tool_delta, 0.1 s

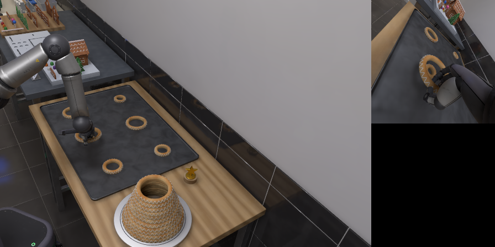R -344 982 1133, 0 100 0, -5 0 100, 4, tips 14 26 90, 15 49 92, 6 37 55, -8 34 50. Base. Camera 1022, 5 60 80, 100 -9 0

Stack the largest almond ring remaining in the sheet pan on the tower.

R476465451500500520496t501508496i501491495m500500499r500500499 B500500500
